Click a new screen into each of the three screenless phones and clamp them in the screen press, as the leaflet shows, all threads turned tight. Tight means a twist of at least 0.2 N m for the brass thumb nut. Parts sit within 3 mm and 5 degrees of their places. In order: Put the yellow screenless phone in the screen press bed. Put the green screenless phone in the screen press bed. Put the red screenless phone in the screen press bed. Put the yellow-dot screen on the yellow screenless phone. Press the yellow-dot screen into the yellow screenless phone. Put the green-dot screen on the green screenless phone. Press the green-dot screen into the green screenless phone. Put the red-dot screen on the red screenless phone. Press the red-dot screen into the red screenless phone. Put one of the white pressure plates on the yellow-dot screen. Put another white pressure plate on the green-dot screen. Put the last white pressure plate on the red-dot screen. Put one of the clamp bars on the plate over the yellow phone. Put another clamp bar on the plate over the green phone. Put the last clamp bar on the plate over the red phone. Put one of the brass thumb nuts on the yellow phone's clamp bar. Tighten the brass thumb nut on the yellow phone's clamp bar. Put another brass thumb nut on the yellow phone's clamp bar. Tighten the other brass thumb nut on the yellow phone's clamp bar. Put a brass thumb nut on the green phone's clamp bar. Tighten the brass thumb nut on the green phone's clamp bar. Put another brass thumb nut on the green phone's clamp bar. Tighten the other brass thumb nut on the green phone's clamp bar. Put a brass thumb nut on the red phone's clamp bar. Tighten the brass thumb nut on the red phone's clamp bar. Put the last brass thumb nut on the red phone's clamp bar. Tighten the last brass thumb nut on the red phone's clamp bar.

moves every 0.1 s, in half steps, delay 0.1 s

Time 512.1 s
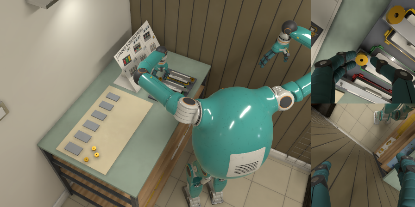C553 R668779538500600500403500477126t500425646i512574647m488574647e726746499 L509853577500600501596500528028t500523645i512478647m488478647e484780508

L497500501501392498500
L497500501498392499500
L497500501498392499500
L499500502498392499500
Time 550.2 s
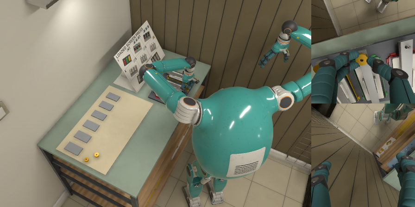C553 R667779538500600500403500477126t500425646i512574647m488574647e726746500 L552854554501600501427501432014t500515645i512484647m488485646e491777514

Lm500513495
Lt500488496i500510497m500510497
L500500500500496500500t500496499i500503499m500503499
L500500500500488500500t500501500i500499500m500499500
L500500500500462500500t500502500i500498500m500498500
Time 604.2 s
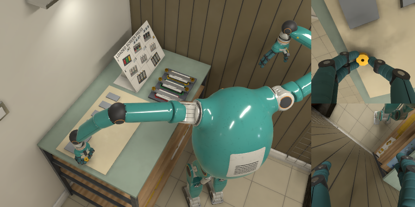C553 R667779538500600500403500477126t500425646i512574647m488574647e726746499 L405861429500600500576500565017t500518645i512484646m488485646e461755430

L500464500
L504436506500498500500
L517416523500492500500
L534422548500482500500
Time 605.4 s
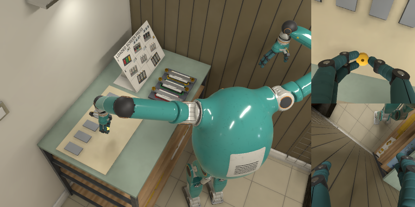C553 R668779538500600500403500477126t500425646i512574647m488574647e726746499 L436843474500600500516500599016t500518645i512484646m488485646e469738427

L573496606500448500500t500492497
L574496604500450500500m500506498
L574498604500450500500
L573498606500448500500
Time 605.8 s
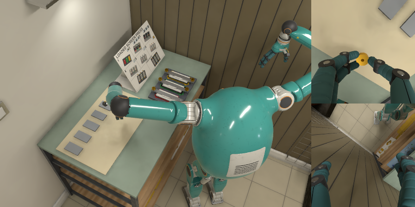C553 R668779538500600500403500477126t500425646i512574647m488574647e726746499 L452842497500600500479500598016t500518645i512484646m488485646e463747434

L573496608500448500500
L573496606500448500500
L576498603500448500500e485576586
L585498595502450501500
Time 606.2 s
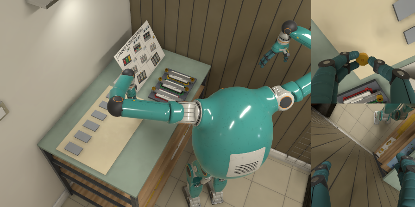C553 R667779538500600500403500477126t500425646i512574647m488574647e726746499 L468842521500600499443501582016t500518645i512484646m488486646e458765449

L596496582501450503500
L610500562500448500500
L619498541500446500500
L626498523500444500500
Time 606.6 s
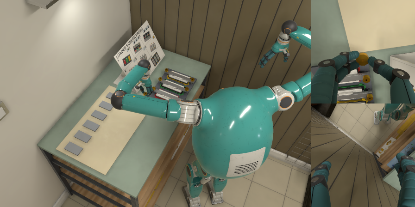C553 R667779538500600500403500477126t500425646i512574647m488574647e726746499 L492842535500600500417500555016t500518645i512484646m488486646e460776468

L627500506502444501500
L626502497500446500500
L623504494501448498500
L612506495501454498500
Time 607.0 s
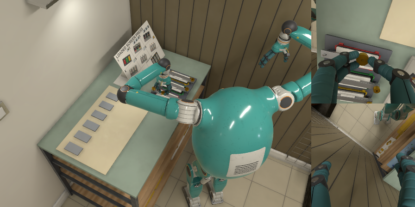C553 R667779538500600500403500477126t500425646i512574647m488574647e726746499 L519842536500600500402500518016t500518645i512484646m488486646e466784484

L597508494500464500500
L582508497500472500500
L563510496501480498500t500494498m500504499
L543508498501488498500t500496499i500506498m500503499
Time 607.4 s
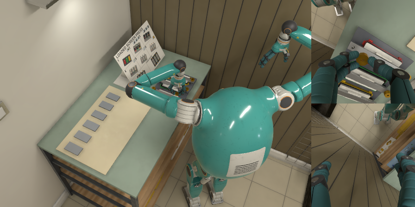C553 R668779538500600500403500477126t500425646i512574647m488574647e726746499 L538844535500600501400500496016t500518645i512484646m488486646e475791495

L520504498498494499500
hold
Lt500495498i500505498
hold
L501504498501496498500
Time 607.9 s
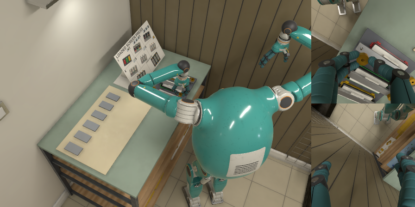C553 R667779538500600500403500477126t500425646i512574647m488574647e726746499 L540844535500600500400500493016t500518645i512484646m488485646e476792497

L505516491503486499500e497504497
L506524487503482499500
L505524493501488498500
L501522498500496500500
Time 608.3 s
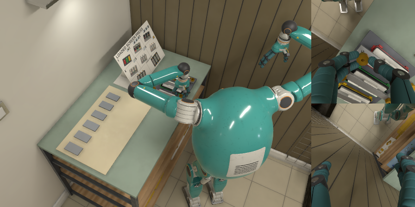C553 R668779538500600500403500477126t500425646i512574647m488574647e726746500 L541848533501600501401501484016t500518645i512484646m488485646e476794496

L500522500
L500518500
L500514500
L500510500
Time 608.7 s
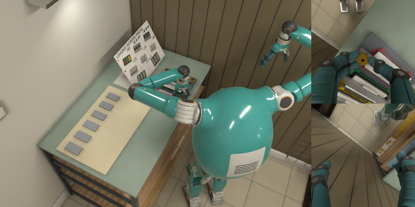C553 R668779538500600500403500477126t500425646i512574647m488574647e726746499 L541852533501600501401501484016t500518645i512484646m488485646e476796496

hold
hold
L502500501
L503500499
L503500499
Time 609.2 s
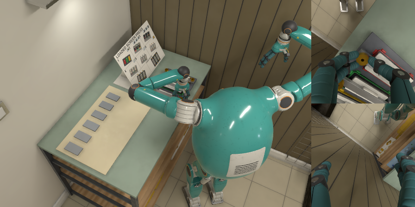C553 R667779538500600500403500477126t500425646i512574647m488574647e726746500 L542853533501600501401501484016t500518645i512484646m488485646e476796496

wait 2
L503500497
L505500498
Lt500493498i500505499m500504499
Lt500492498
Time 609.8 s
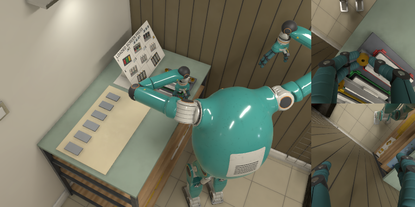C553 R667779538500600500403500477126t500425646i512574647m488574647e726746500 L542853533500600501401501483016t500519645i512485646m488486646e477797496

Lt500491497i500505498
Li500505498
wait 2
L503500499500516500500t500486495i500508497m500507497
L500502500500536500500t500484493i500510496m500509496
L500502500500562500500m500509496
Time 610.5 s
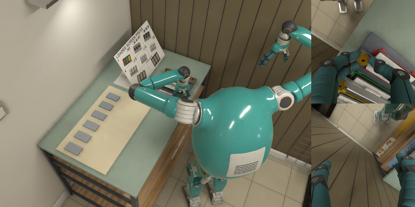C553 R667779538500600500403500477126t500425646i512574647m488574647e726746500 L542854533500600501400500496015t500518645i512486646m488487646e477796496

L502502501500584500500t500484494i500511496
L502500501500600500500
L502500501500608500500m500509497
L502502501502610501500e498478506
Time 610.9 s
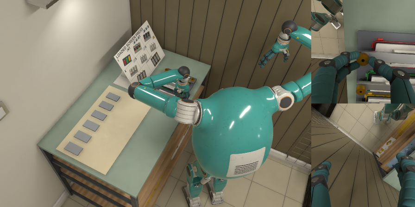C553 R667779538500600500403500477126t500425646i512574647m488574647e726746500 L542854533501600501421500562015t500518645i512486646m488487646e476793497

L502502501502612501500
L502500501502612501500
L503502499500612500500
L503502499499612502500
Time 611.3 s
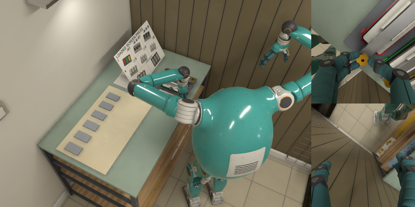C553 R667779538500600500403500477126t500425646i512574647m488574647e726746500 L542854533501600501493499600014t500517645i512485646m488487646e476789498

L503502499501612503500
L503502499502610501500
L501502498500612500500e499480504
L501502498500612500500
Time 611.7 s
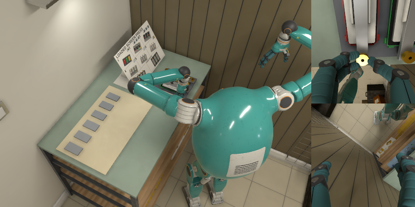C553 R667779538500600500403500477126t500425646i512574647m488574647e726746500 L542854533501600501570499572014t500517645i512485646m488486646e476786499

L501502498502612501500
L501502498502612501500
L501502498500612500500
L501502498500612500500
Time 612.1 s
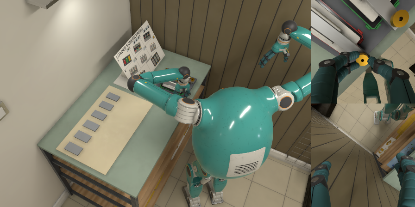C553 R667779538500600500403500477126t500425646i512574647m488574647e726746500 L542854533501600501600499496014t500517645i512485646m488486646e476783499

L501502498502612501500e501482504
L500502500501612503500
L500502500499612502500
L500502500500612500500
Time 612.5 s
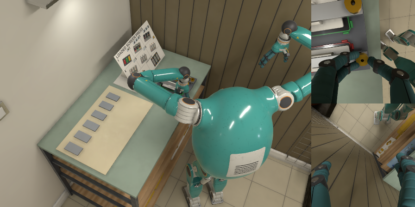C553 R667779538500600500403500477126t500425646i512574647m488574647e726747500 L542854533500600501564501423014t500517645i512485646m488486646e476780500

L500502500500610500500
L500502500500612500500
L500502500500612500500e503484503
L500502500500610500500
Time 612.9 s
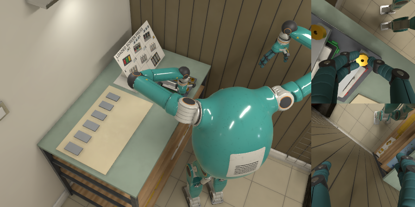C553 R667779538500600500403500477126t500425646i512574647m488574647e726746500 L542854533501600501485501401014t500517645i512485646m488486646e476777501

L502502501502608501500
L502502501502594501500
L502502501500576500500
L502502501500544500500
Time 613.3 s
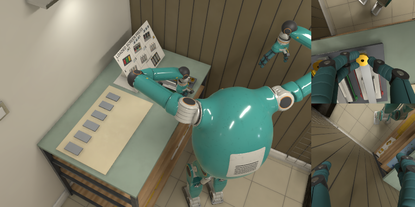C553 R667779538500600500403500477126t500425646i512574647m488574647e726746500 L541854533501600501425502434014t500517645i512485646m488486646e476775501

hold
hold
Lt500489496i500509497m500508497
L503502499500496500500t500496499i500503499m500503499
L501502498498488499500t500501500i500499500m500499500
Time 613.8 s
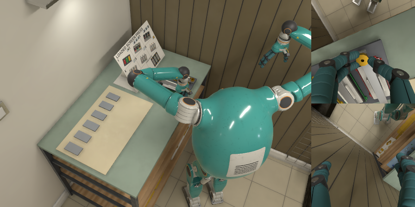C553 R667779538500600500403500477126t500425646i512574647m488574647e726746500 L541854533501600502421502439015t500517645i512485646m488486646e476775501

L501502498498462499500t500502500i500498500m500498500
L501502498500430500500t500503500i500497500m500497500
L501502498500408500500t500503500i500496500m500496500e500506500
L501500498498392499500t500503500i500496500
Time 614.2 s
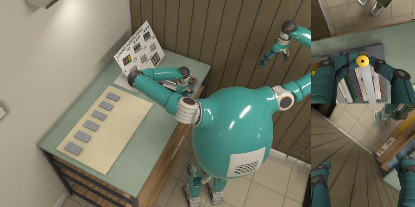C553 R668779538500600500403500477126t500425646i512574647m488574647e726746500 L542854533501600501448502414021t500521645i512482646m488482646e476776501

L501500498498388499500t500501500
L502500501500386500500i500499500
L502498501500386500500i500499500m500498500
L502500501498386499500e501508498
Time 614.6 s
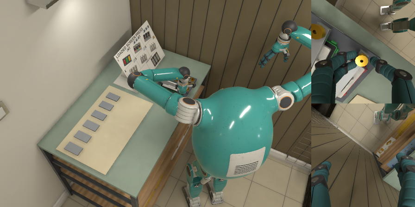C553 R667779538500600500403500477126t500425646i512574647m488574647e726746500 L542854533500600501529501404026t500522646i512479646m488480646e476779500

L501500503501386498500t500501500i500499500
L501500503500386500500
L502502501498386499500
L501500503501386498500
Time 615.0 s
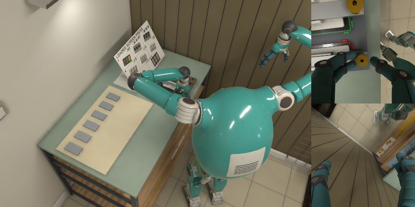C553 R667779538500600500403500477126t500425646i512574647m488574647e726746499 L542854533500600501591500459028t500523646i512479646m488478646e476782500

L499500502500386500500
L499500502498386499500e500508500
L499500502499386497500
L499498504500386500500
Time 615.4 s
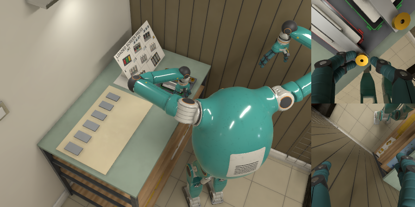C553 R667779538500600500403500477126t500425646i512574647m488574647e726746500 L542854533501600501591499542028t500523646i512478646m488478646e476784499

L499498502500386500500
L499500502500386500500
L497502501498386499500
L497500501499386497500e498510495
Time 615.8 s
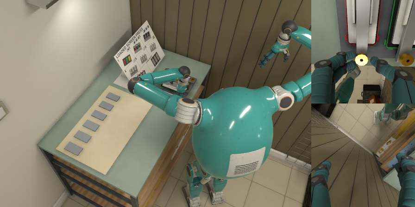C553 R668779538500600500403500477126t500425646i512574647m488574647e726746499 L542854534500600501527499596028t500523646i512478646m488478646e476788498

L498500499501388498500
L498498499500388500500
L499500497498386499500
L498500499498384499500
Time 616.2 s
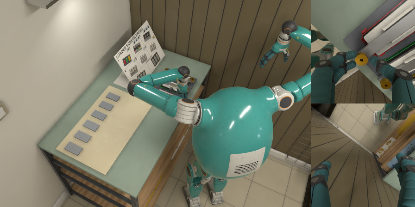C553 R667779538500600500403500477126t500425646i512574647m488574647e726746500 L542853534501600501446499584028t500523646i512478646m488478646e476791497

L498500499498386499500
L499500497501388498500e500512494
L499500497500404500500
L499500497498424499500
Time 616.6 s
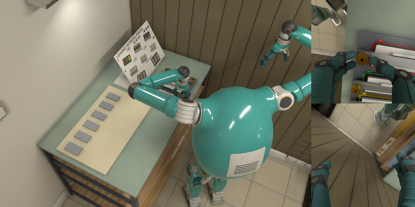C553 R667779538500600500403500477126t500425646i512574647m488574647e726746499 L541853533501600501401500516028t500523646i512478646m488478646e476794496

L500502500498456499500
L500500500500486500500
hold
hold
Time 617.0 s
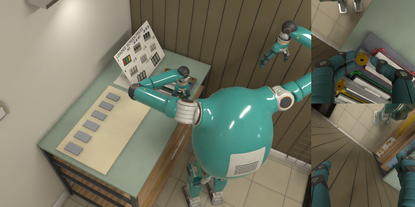C553 R667779538500600500403500477126t500425646i512574647m488574647e726746500 L541853533501600501401501489028t500523646i512478646m488478646e476796496

L500500500500506500500t500496500i500503500m500504500
L499500502500516500500t500495500i500504500m500505500
L499500502500542500500t500495500i500504500
L499500502502568501500t500495500i500504500m500505500
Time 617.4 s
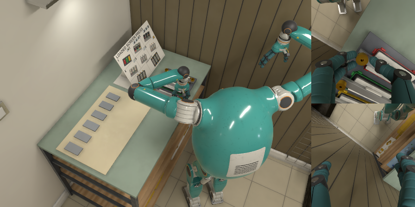C553 R667779538500600500403500477126t500425646i512574647m488574647e726746500 L541853533501600501400501498021t500519646i512481646m488482646e476795496

L499500502502590501500t500495500i500499500m500505500
L502500501500606500500t500499500i500501500m500501500
L502502501499612502500t500491496i500508497m500506497e500478506
L502502501501614503500t500484492i500513495m500512495
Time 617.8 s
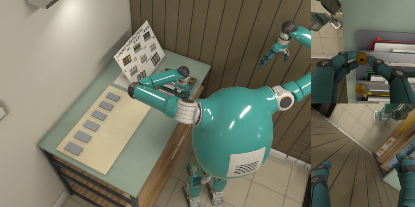C553 R667779538500600500403500477126t500425646i512574647m488574647e726746499 L541853534501600501423500564018t500517646i512481647m488484647e476791497

L502500501502612501500t500477488i500518493m500517492
L500500500500614500500m500517493
L501500498500614500500t500479490
L501498498501614503500
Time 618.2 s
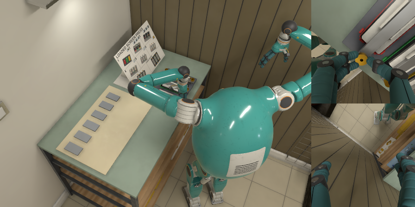C553 R668779538500600500403500477126t500425646i512574647m488574647e726746499 L542854534501600501497499600014t500515645i512483646m488485646e476788498

L501498498501614503500e499480508
L501500498502614501500
L500500500502614501500
L500498500502614501500
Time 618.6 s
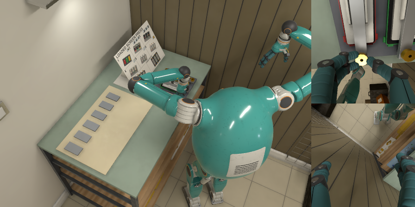C553 R668779538500600500403500477126t500425646i512574647m488574647e726746500 L542854533501600501573499568014t500515645i512483646m488485646e476785499

L498498499502614501500
L498500499502614501500e499480502
L498500499500612500500
L498500499500614500500
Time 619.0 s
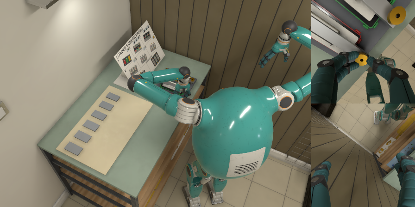C553 R668779538500600500403500477126t500425646i512574647m488574647e726746499 L542854533501600501599499489014t500515645i512484646m488485646e476782500

L498500499502612501500
L500500500502614501500
L499500502502614501500
L497500501500612500500e501482503
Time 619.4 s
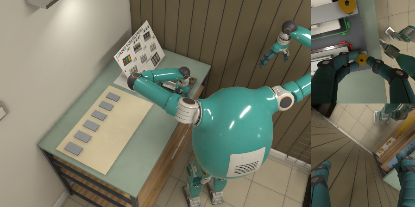C553 R667779538500600500403500477126t500425646i512574647m488574647e726746499 L542854532501600501557500418014t500515645i512484646m488485646e476779500

L499500502500612500500
L499500502502614501500
L499500502502614501500
L499500502500610500500
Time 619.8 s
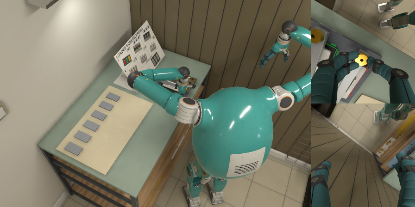C553 R667779538500600500403500477126t500425646i512574647m488574647e726746499 L541854533501600501476501403014t500515645i512484646m488485646e476776500

L500500500500596500500
L502500501500576500500
L502500501500544500500
hold
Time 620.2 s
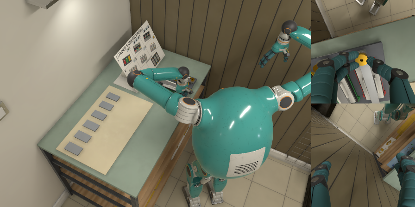C553 R667779538500600500403500477126t500425646i512574647m488574647e726746499 L541854533501600501423501436014t500515645i512484646m488485646e476775500

hold
hold
L503500499500498500500t500489495i500508497m500508497
L503500499500494500500t500499500i500501500m500501500
L503500499500476500500t500501500i500499500m500499500e501496503
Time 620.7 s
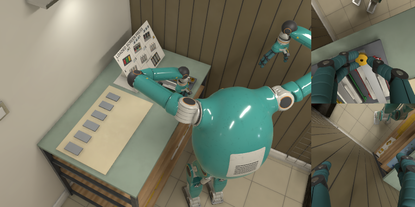C553 R667779538500600500403500477126t500425646i512574647m488574647e726746499 L541854533501600501421501438015t500516645i512483646m488485646e476775501

L503500499500446500500t500502500i500497500m500497500
L503500499500418500500t500503500i500496500m500496500
L501500498498400499500i500496500
L501500498498392499500t500502499i500498500
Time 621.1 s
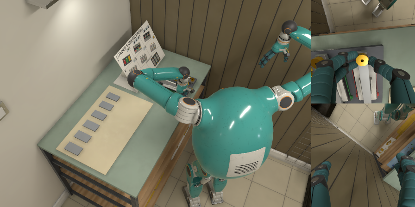C553 R668779538500600500403500477126t500425646i512574647m488574647e726746499 L542854533501600501457501410022t500520645i512480646m488481646e476777501

L502500501500386500500i500500499
L502500501500384500500t500501500i500501500e500506500
L502500501501386498500t500501500i500500501m500499500
L501500503501386498500t500502501i500499501
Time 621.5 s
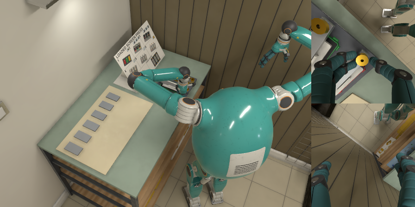C553 R668779538500600500403500477126t500425646i512574647m488574647e726746500 L542854533501600501540501408025t500521645i512479646m488480646e476779500

L502500501498386499500m500498500
L501500503498386499500
L501500503500386500500
L501500503500384500500e501508498
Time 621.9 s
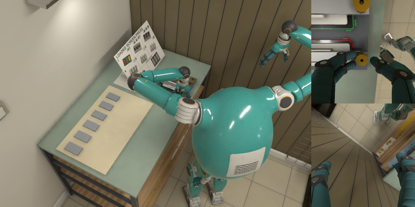C553 R667779538500600500403500477126t500425646i512574647m488574647e726746500 L542854533501600501595499469027t500523645i512479646m488478646e476782500

L499500502500384500500
L499500502501386498500i500499500
L499502502499386497500
L499500502498386499500
